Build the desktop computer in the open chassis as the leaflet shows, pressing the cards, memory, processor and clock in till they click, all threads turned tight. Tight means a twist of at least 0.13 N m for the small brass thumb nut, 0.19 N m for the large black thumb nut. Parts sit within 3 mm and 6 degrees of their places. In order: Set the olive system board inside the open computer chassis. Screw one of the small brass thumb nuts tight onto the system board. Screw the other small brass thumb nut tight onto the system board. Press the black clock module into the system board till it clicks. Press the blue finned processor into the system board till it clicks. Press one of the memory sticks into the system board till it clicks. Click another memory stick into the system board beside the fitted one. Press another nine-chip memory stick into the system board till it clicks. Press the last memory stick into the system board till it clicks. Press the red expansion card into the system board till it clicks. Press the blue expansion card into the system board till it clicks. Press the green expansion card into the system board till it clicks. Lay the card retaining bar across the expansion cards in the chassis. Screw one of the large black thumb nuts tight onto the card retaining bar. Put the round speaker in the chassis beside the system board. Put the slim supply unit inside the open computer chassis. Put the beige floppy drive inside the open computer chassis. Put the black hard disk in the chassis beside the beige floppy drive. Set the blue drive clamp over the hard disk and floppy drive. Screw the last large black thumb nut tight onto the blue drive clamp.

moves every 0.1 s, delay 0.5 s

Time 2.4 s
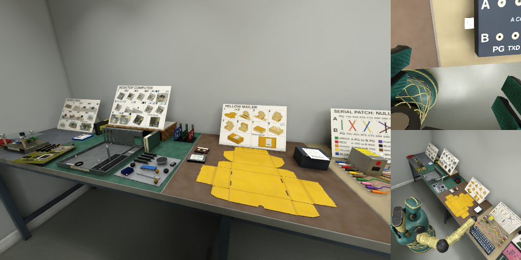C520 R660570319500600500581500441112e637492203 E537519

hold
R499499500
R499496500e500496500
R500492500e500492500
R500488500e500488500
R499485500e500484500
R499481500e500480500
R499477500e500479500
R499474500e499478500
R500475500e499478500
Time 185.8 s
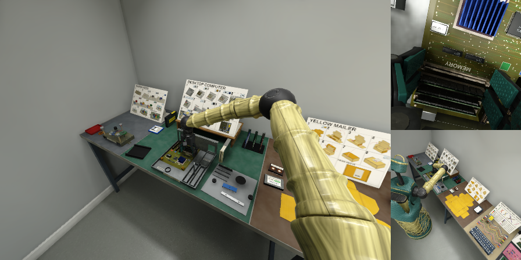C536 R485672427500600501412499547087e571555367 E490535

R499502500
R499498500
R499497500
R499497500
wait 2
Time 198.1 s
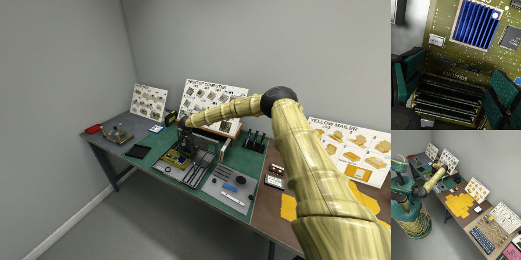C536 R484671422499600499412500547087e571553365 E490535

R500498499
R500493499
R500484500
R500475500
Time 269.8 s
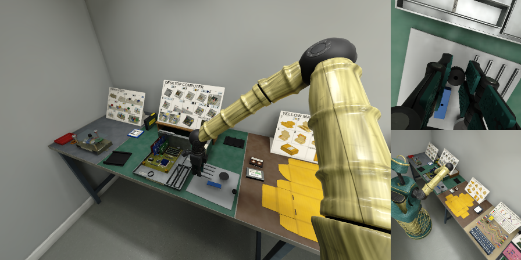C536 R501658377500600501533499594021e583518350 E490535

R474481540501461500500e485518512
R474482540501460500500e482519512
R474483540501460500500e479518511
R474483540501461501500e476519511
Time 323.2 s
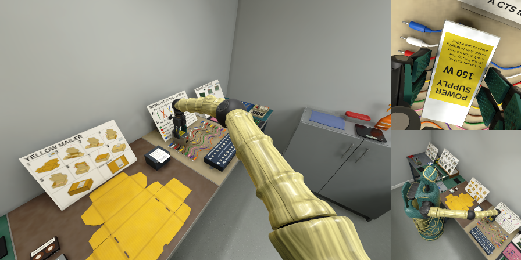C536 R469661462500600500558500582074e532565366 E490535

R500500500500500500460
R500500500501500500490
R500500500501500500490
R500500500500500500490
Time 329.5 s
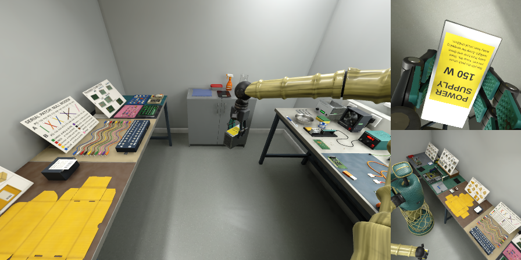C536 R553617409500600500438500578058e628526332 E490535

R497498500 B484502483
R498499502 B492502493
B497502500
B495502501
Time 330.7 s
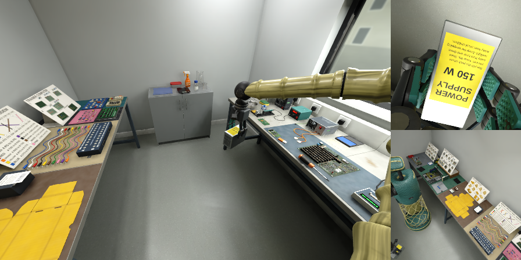C536 R554617410500600500438500578058e633526328 E490535

B446498529
R499496499 B442498529
B439497528
B436497529
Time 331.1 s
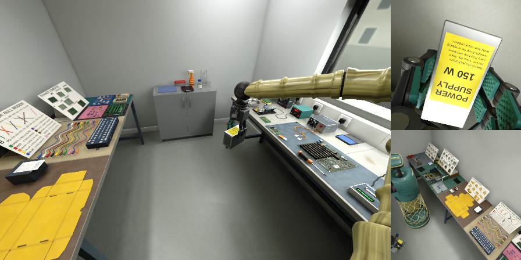C536 R553617410500600500438500578058e634526328 E490535

B433497527
B430497526
B429496526
B428496526
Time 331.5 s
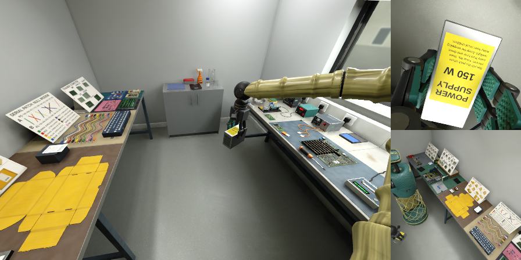C536 R554617410500600500438500578058e634526328 E490535

B427496523
B426497521
B426497520
B427497521
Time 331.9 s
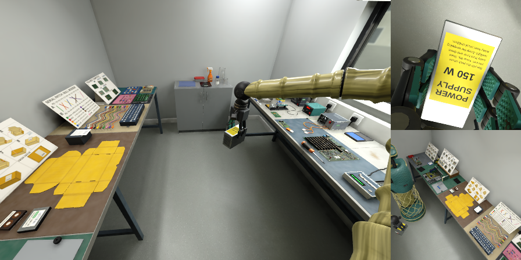C536 R554617410500600500438500578058e634526329 E490535

B428497521
B430497520
B432498519
R501496498 B435498517
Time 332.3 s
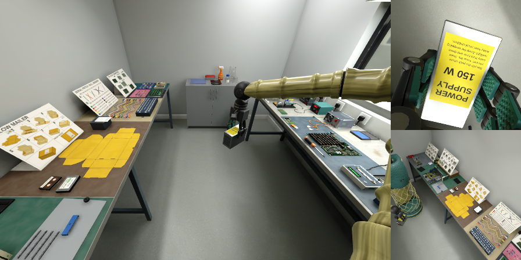C536 R554617410500600500438500578058e634526329 E490535

B438498518
B441498517
B445498515
B449499513
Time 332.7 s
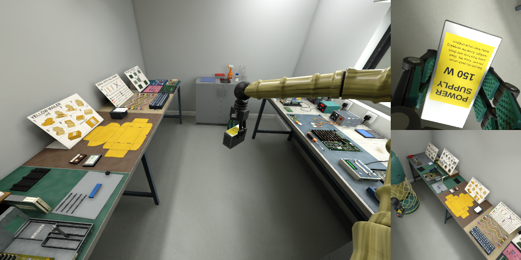C536 R554617410500600500438500578058e634526329 E490535

B454499511
B459499511
B464499509
B469499506
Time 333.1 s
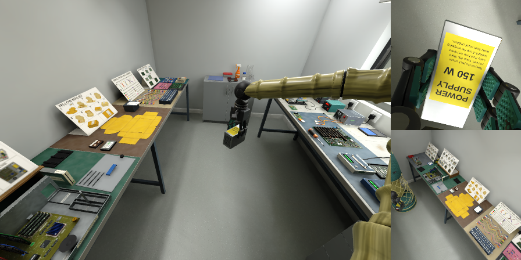C536 R554617409500600500438500578058e635526328 E490535

B474500504
B480500501
B486500501
B492500502
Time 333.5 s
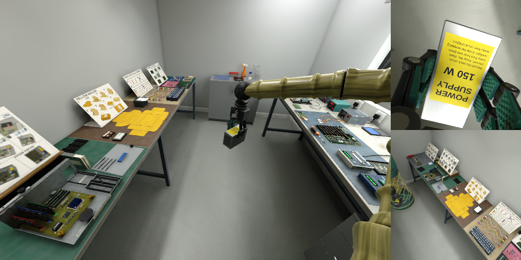C536 R554617410500600500438500578058e634526328 E490535

B498500503
B503500509
B506500519
R498497501500500500500 B508500530
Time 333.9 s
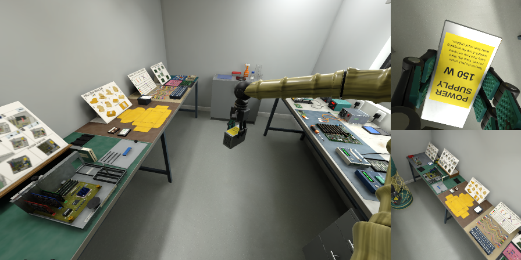C536 R554617410500600500438500578058e634526327 E490535

R496497501 B510500539
B513500547
B516501555
R498497500 B518501563
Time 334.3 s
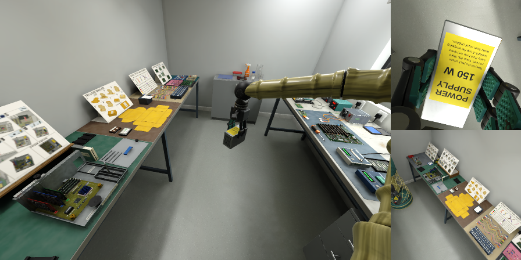C536 R554617410500600500438500578058e635526325 E490535

B520501568
B522501574
B523502579
R497496499 B524502583
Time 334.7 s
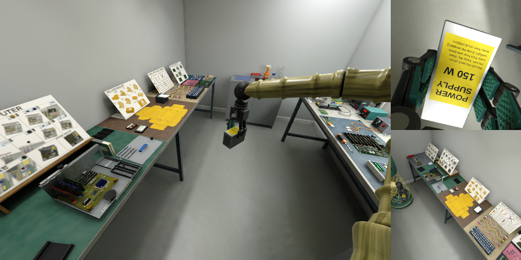C536 R553617410500600500438500578058e636526323 E490535

B524502583
B524502583
B524502582
B523502580
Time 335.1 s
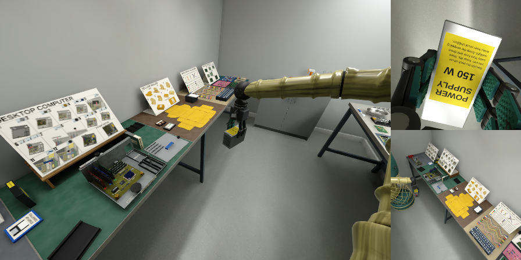C536 R553617410500600500438500578058e637526321 E490535

B522502576
B521502571
R500496498 B520502565
B517501557
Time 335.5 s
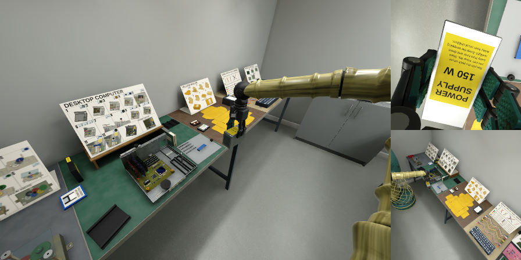C536 R553617410500600500438500578058e637526321 E490535

R500496498 B515501549
B513501541
B510501532
R501496498 B506501522
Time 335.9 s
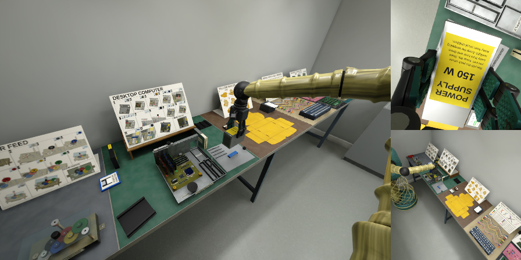C536 R553617410500600500438500578058e636526322 E490535

B503501512
R502495497
R501496498
hold
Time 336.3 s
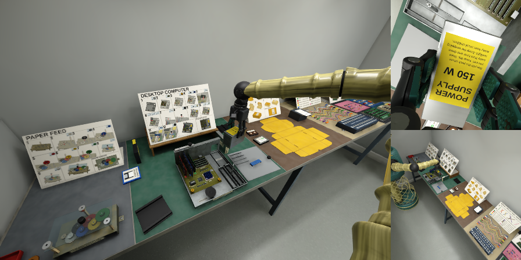C536 R553617410500600500438500578058e635526324 E490535

hold
hold
hold
R499497499500497500500 B500500500
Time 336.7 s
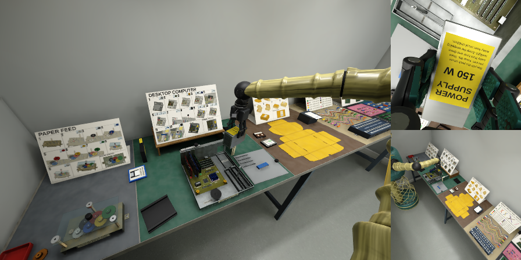C536 R554617410500600500438500578058e634526326 E490535

R498498499500494500500
R497498499500488500500
R495498499500482500500
R494500499501476500500
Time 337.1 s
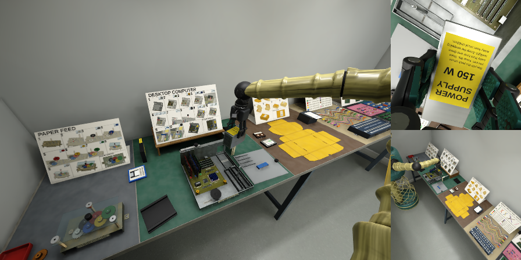C536 R554617410500600500438500578058e634526326 E490535

R493501500501471500500e500509505
R493501500500467500500
R493502500500465500500
R492502499500465500500
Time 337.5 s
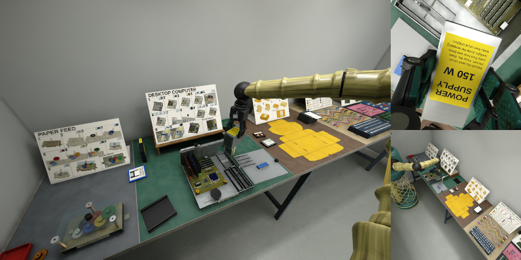C536 R553618409500600499428500569058e634527326 E490535

R491504499500465500500e499510506
R491514500501465500500
R493528500501467500500
R496540500500477500500
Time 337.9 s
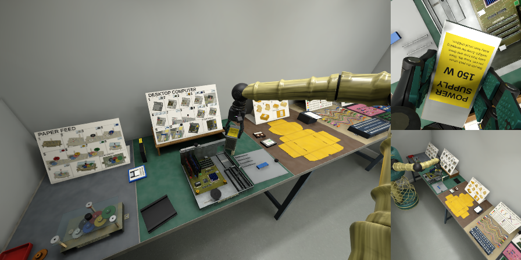C536 R551619410500600500405500530058e634530328 E490535

R497546499499489500500e496521513
R498542499500496500500
R500532499
R500519498
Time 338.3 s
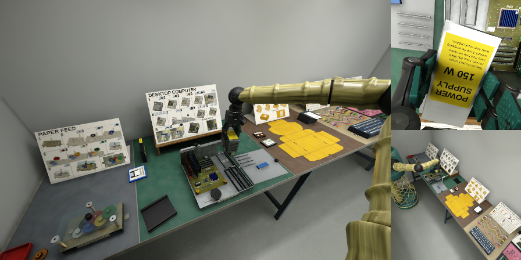C536 R547625410500600500403500477058e633534331 E490535

R499510498
R499503499
hold
hold
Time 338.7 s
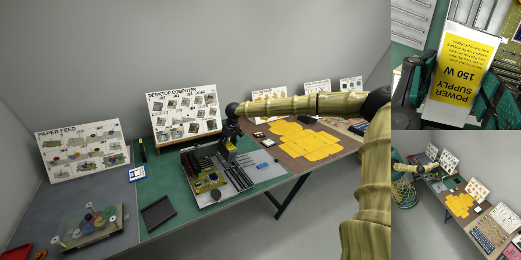C536 R546645410500600500408500461058e631542336 E490535

hold
hold
R498500502500499499500
R498504505
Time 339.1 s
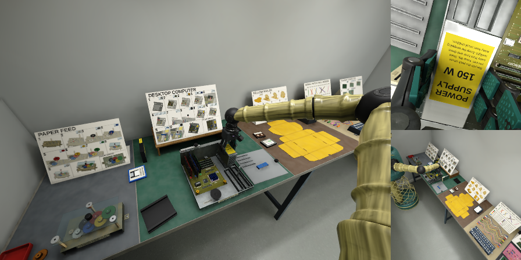C536 R546651410500600500408500461058e630544338 E490535

R498507504
R498508501e497506504
R499508499e499508503
R500508499
R500506499
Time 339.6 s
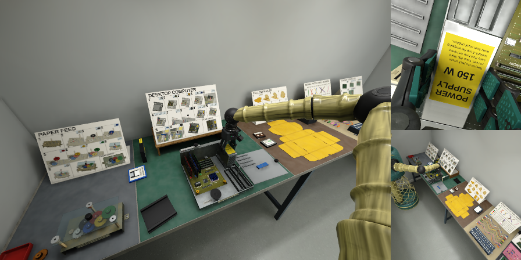C536 R546651411500600500408500460058e629544339 E490535

R499506499
hold
R499498499
hold
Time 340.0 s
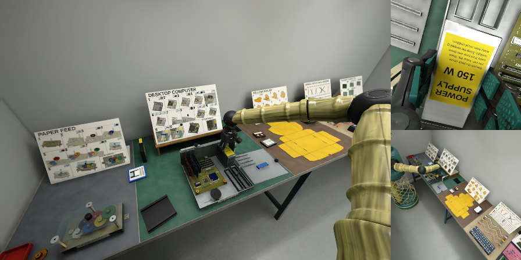C536 R546656412501600500408500460058e628547340 E490535

hold
R499499499500500500510
R499498499500500500509
R499493499
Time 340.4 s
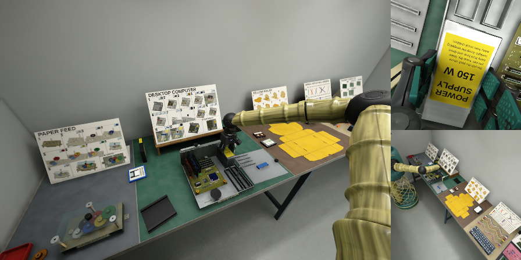C536 R546659412501600500408501460058e627548341 E490535

R500488500
R500479500
R500473499
R499476499e503492495
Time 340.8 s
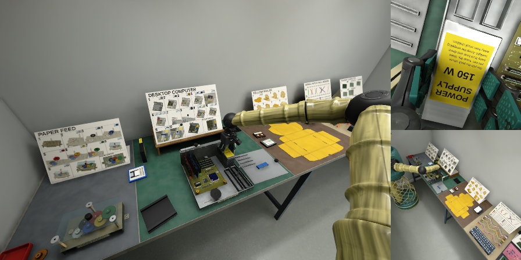C536 R546659412500600500408500460061e627548341 E490535

R499484499e502496497
R499492500e501499499
hold
hold
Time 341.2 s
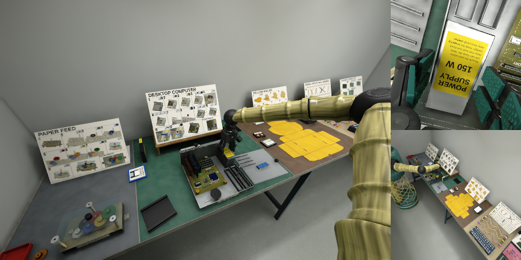C536 R546652412500600500408500460067e628545340 E490535

R500500499
hold
hold
R499494500
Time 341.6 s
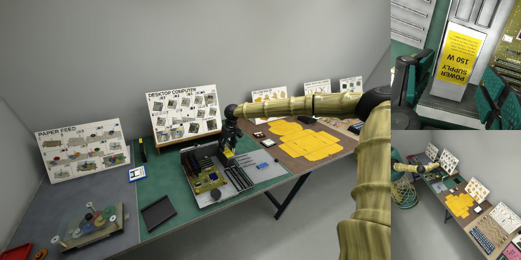C536 R546646412500600500408500460067e629543338 E490535

R499489500500501500488
R500482503500507500500
R501480506500515500500
R501486511500524500500
R501495514500531500500e493497504
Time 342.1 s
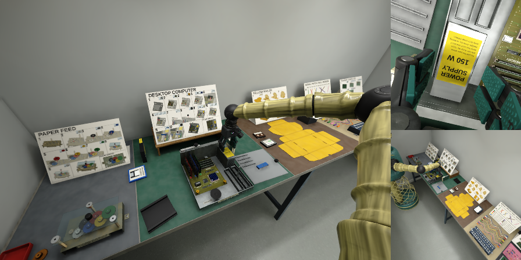C536 R546646412500600500408500460067e629543338 E490535

R501499516500535500500
R503500517500537500500
R502499517500537500500
R502499517500537500500e490497506
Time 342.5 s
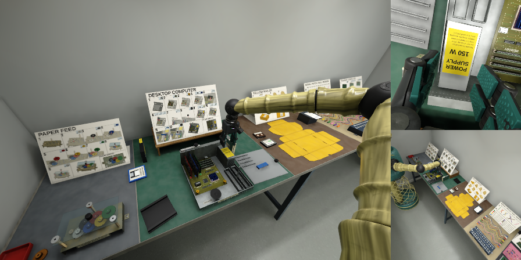C536 R546639414500600500403500476055e629540337 E490535

R502499517501538500500e490498506
R502500517501538500500e488495506
R502500517500538500500e487495507
R502499517500538500500e487496507
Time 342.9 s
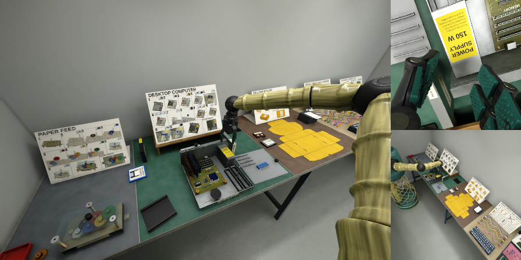C536 R547639421500600499404500529055e625538339 E490535

R502499517500537500500e486496507
R502500516500537500500e486496507
R502499516500538499500e485496507
R502500517500538499500e484496507
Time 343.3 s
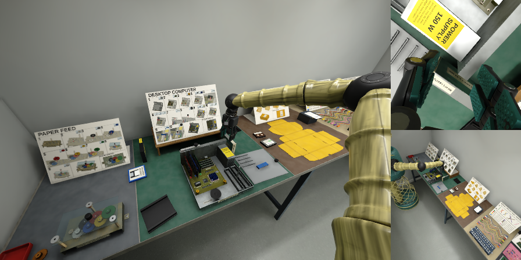C536 R548639429500600500435500576055e620536342 E490535

R502499517501538500500e485497507
R502499517501538500500e485497507
R502500517500537500500e484498507
R502500517500537500500e483497507
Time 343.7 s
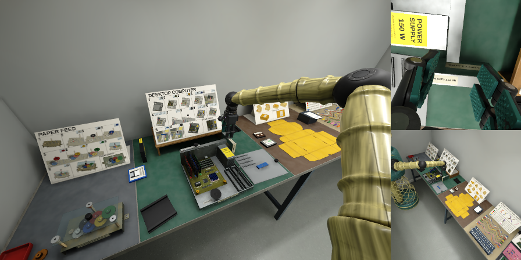C536 R549639436499600499487501599055e614534345 E490535

R502500516500536499500e484498506
R502499515500534499500
R501500512500529500500
R501501510501522500500
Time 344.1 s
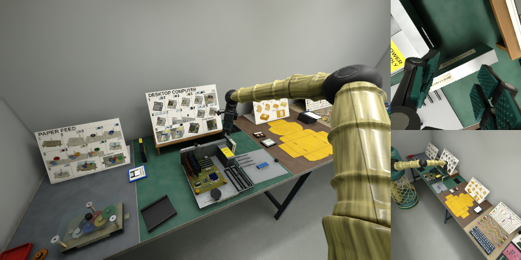C536 R550638444500600500543500590055e607533348 E490535

R501506505501513500500
R500508502500506500500
R500506501
R499502500
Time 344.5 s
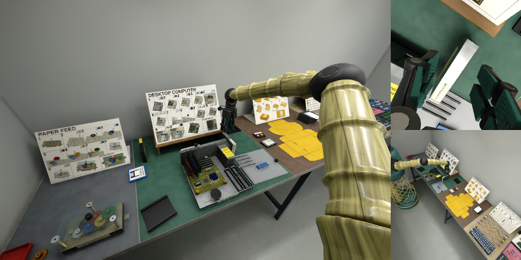C536 R551639451500600499583500556055e600533351 E490535

hold
hold
R501503499501500500485
R501509498501501500500
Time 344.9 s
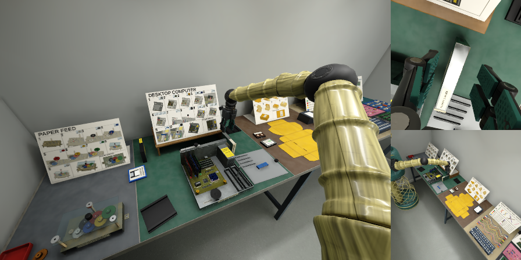C536 R552641453500600500591500540055e596533353 E490535

R502514497
R502516497500501500500e503508502
R501516498e502509503
R500514499500501500500e500508503
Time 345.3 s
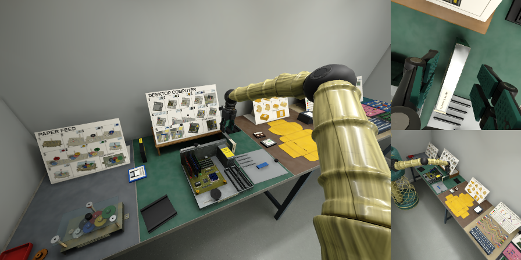C536 R551642453500600500591500541055e596534353 E490535

R499513499e498506503
R499514499e498507503
R499513500e499508503
R500513500
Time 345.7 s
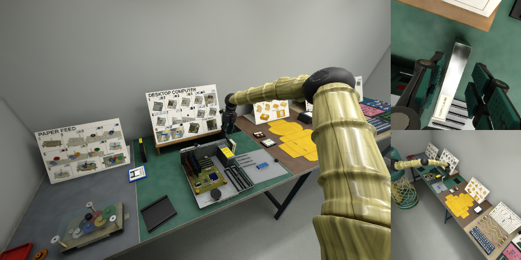C536 R552648452500600500592500539040e597536354 E490535

R500511500
R500509499
R499504499
hold
